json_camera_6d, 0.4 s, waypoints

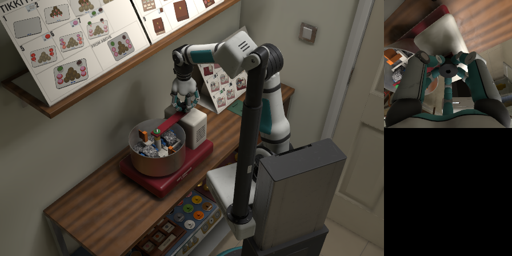R -32 -93 1847, 0 74 67, 83 37 -41, 33, tips 0 -25 146, 23 -8 146, 14 20 145, -14 20 146, -22 -7 145. Base. Camera 2286, 0 -74 -68
{"arm": {"position": [-0.032, -0.093, 1.847], "rotation": [0.551, -0.562, 0.617, 0.834, 0.368, -0.410], "gripper": 0.033, "thumb": [0.000, -0.025, 0.146], "index": [0.023, -0.008, 0.146], "middle": [0.014, 0.020, 0.145], "ring": [-0.014, 0.020, 0.146], "little": [-0.022, -0.007, 0.145]}, "base": [0.000, 0.000, 0.000]}

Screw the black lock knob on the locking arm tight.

{"arm": {"position": [-0.032, -0.094, 1.846], "rotation": [0.533, -0.571, 0.624, 0.846, 0.355, -0.398], "gripper": 0.035, "thumb": [0.000, -0.026, 0.146], "index": [0.024, -0.008, 0.146], "middle": [0.015, 0.020, 0.146], "ring": [-0.014, 0.022, 0.146], "little": [-0.023, -0.007, 0.145]}, "base": [0.000, 0.000, 0.000]}
